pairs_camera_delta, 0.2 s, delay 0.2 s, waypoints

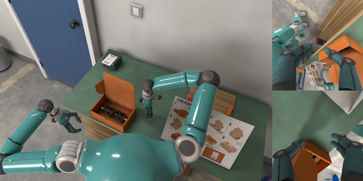R 64 120 1221, 0 62 78, 19 77 -61, 72, tips 0 -45 145, 12 44 147, -12 44 147. L -332 202 1147, 49 53 69, 1 -80 60, 36, tips 0 27 146, 12 -26 146, -12 -26 146. Base. Camera 1161, 1 -62 -79

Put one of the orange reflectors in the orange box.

R: position x=+72 y=-75 z=+56 rotation rx=-0.1 ry=-14.0 rz=-17.4 grip=-1 thumb thumb_x=+0 thumb_y=+0 thumb_z=-1 index index_x=+0 index_y=-1 index_z=+0 middle middle_x=+0 middle_y=+0 middle_z=+0 | L: position x=+0 y=+0 z=+0 rotation rx=-0.2 ry=+0.1 rz=-0.1 grip=-1 thumb thumb_x=+0 thumb_y=+0 thumb_z=+0 index index_x=+0 index_y=+0 index_z=+0 middle middle_x=+0 middle_y=+0 middle_z=+0 | base forward=+0 left=+0 turn_left=+0.0
